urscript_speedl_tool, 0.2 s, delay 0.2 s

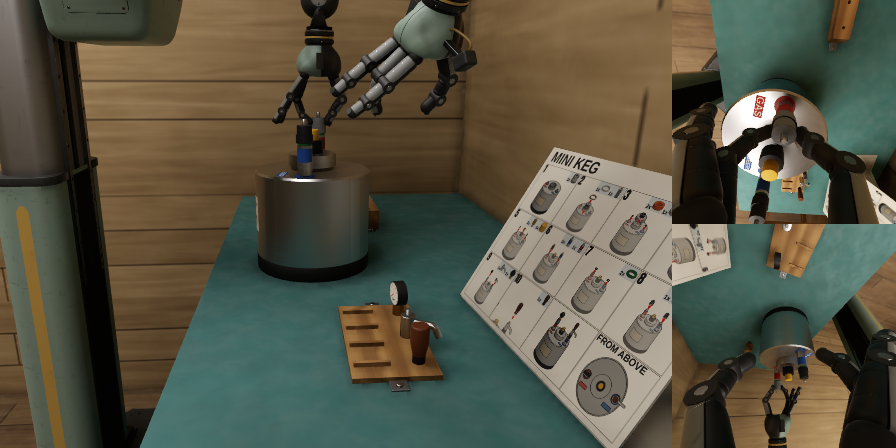R 99 46 785, -24 87 44, -88 0 -47, 68, tips 0 -42 143, 23 99 133, 0 44 145, -23 103 129. L -37 95 1143, -2 100 1, 100 2 7, 20, tips 0 20 144, 23 -81 144, 0 -18 146, -23 -88 141. Base. Camera 388, 0 28 96, 100 0 0

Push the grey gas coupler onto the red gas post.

speedl(in_tool([0.000, 0.000, 0.000, 0.00, 0.00, 0.00]), a=5) # right
rq_move(0) # right
set_thumb([0.000, -0.006, -0.002]) # right
set_index([0.000, 0.000, 0.000]) # right
set_middle([0.000, 0.010, -0.003]) # right
set_ring([0.000, 0.000, 0.000]) # right
speedl(in_tool([0.000, 0.000, 0.000, 0.00, 0.00, 0.00]), a=5) # left
rq_move(244) # left
set_thumb([0.000, 0.000, 0.000]) # left
set_index([0.000, 0.000, 0.000]) # left
set_middle([0.000, 0.000, 0.000]) # left
set_ring([0.000, 0.000, 0.000]) # left
set_base([0.000, 0.000, 0.00])
